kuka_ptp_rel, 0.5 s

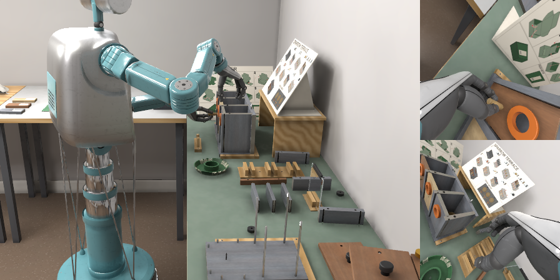R joints 58 66 -38 124 60 -87 46, 460 -310 304, 0 0 -100, 100 0 0, 60, tips 15 9 124, 24 84 126, 7 84 125. L joints 18 3 -22 88 -8 -47 168, 599 111 93, 90 -44 -5, -15 -40 91, 4, tips 15 -37 124, 24 -56 126, 6 -55 125. Torso joints 380. Base. Camera -421 -1787 788, 44 82 -36, 88 -47 2

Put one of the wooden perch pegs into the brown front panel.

L: PTP_REL {A1 0.29, A2 0.02, A3 0.10, A4 0.13, A5 0.27, A6 -0.38, A7 -0.23}
L: GRIP(0.0)
